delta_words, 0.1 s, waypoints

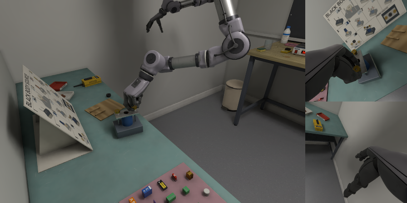R 12 270 1565, 0 100 0, -97 0 26, 96, tips 15 -12 123, 26 105 124, 5 106 125, -16 106 122, -40 102 103. L -94 443 709, 0 100 0, 85 0 53, 16, tips 15 -30 124, 22 -61 125, 5 -61 125, -11 -40 63, -27 -37 58. Base. Camera 564, -1 51 86, 100 2 0

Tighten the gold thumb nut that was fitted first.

R near 1 L near 1 cw 25 close 14t502482494i499511496m500509496r500500498l500500498 B500500500
